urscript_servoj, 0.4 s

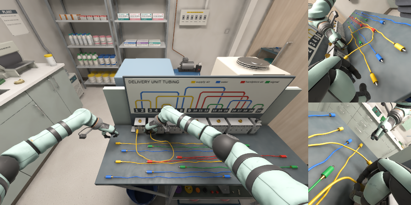R joints 58 16 -55 55 102 -68 -35, 509 23 43, 0 0 -100, 5 100 0, 0, tips 16 31 90, 16 45 91, 5 38 53. L joints 40 52 -44 79 119 -75 -44, 475 246 61, 0 0 -100, -15 99 0, 6, tips 15 -26 90, 15 -53 92, 6 -36 62. Torso joints 361. Base. Head 0 38. Camera 94 1 642, 77 0 -64, 0 -100 0
servoj([1.0048, 0.2738, -0.9516, 0.9595, 1.7834, -1.1847, -0.6164]) # right
rq_move(255) # right
set_thumb([0.016, 0.031, 0.090]) # right
set_index([0.016, 0.045, 0.091]) # right
set_middle([0.005, 0.038, 0.053]) # right
servoj([0.6901, 0.9130, -0.7707, 1.3802, 2.0723, -1.3063, -0.7764]) # left
rq_move(236) # left
set_thumb([0.015, -0.026, 0.090]) # left
set_index([0.015, -0.053, 0.092]) # left
set_middle([0.006, -0.036, 0.062]) # left
set_torso([0.361])
set_base([0.000, 0.000, 0.0000])
set_head([-0.0005, 0.6624])

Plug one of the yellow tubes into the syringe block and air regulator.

servoj([0.9959, 0.2865, -0.9568, 0.9898, 1.7748, -1.1828, -0.5970]) # right
set_thumb([0.015, 0.029, 0.090]) # right
set_index([0.015, 0.049, 0.091]) # right
set_middle([0.005, 0.038, 0.058]) # right
servoj([0.6886, 0.9153, -0.7703, 1.3855, 2.0712, -1.3048, -0.7745]) # left
set_index([0.015, -0.052, 0.092]) # left
set_head([-0.0008, 0.6603])
